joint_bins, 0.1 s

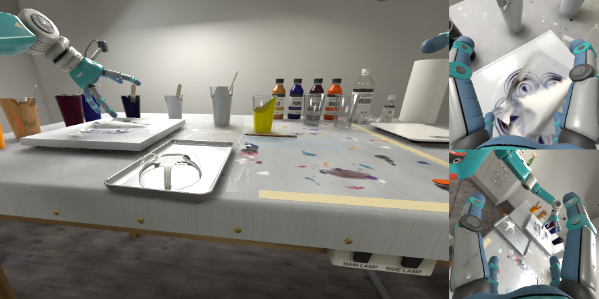R joints 51 45 -3 100 128 -83 46, 442 -167 1011, -18 97 -17, 98 19 1, 126, tips 0 -73 123, 72 0 123, 0 72 123, -72 0 123. L joints 71 51 -26 42 -96 66 -85, 737 414 858, 62 -39 -68, 2 -86 51, 126, tips 0 79 119, 83 0 117, 0 -82 117, -82 0 117. Torso joints 269. Camera 172 13 899, 94 13 -32, 14 -99 0

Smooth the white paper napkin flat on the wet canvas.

128 128 128 128 128 128 128 255 128 128 128 128 128 128 128 128 128 128 128 128 126 130 127 133 126 127 134 255 128 127 128 126 128 130 128 130 129 130 128 129 128
